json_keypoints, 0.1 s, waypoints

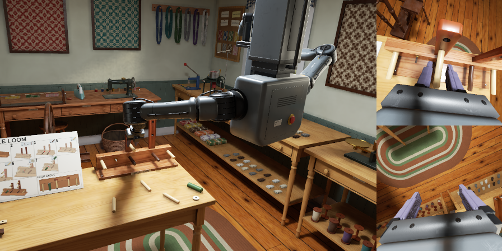R 383 -508 430, 14 6 -99, 91 -41 10, 94. L 653 301 178, 56 -11 -82, -20 -98 0, 34. Base. Camera -722 1050 836, 72 -61 -33, -63 -78 6
{"right": {"points": [366.5, -514.5, 548.7, 331.6, -484.4, 424.1, 434.9, -531.3, 436.0]}, "left": {"points": [585.7, 314.1, 276.2, 647.5, 273.9, 177.7, 658.2, 327.2, 177.6]}, "base": [0.0, 0.0, 0.000]}

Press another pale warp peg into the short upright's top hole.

{"right": {"points": [366.5, -514.5, 548.7, 331.6, -484.5, 424.1, 434.8, -531.4, 436.0]}, "left": {"points": [574.4, 319.1, 293.7, 636.1, 278.7, 195.2, 646.8, 332.0, 195.1]}, "base": [0.3, 0.0, -0.001]}
